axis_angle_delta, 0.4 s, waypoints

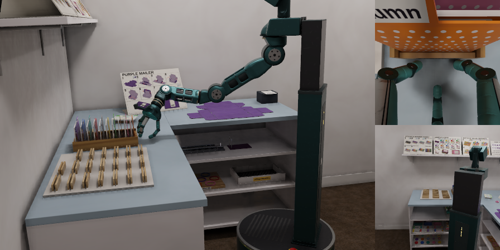R 665 324 40, 35 24 -91, 12 -97 -21, 63, tips 0 -42 154, 37 22 154, -30 17 152. Base. Camera -361 2022 603, 40 -88 -26, -91 -41 -4

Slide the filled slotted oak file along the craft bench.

position: -2.0 -1.4 6.6; gripper: 5.4; thumb: 0.0 0.5 -0.2; index: -0.6 -0.4 -0.2; middle: 0.2 -0.2 0.0
base: 0.0 0.0 0.0
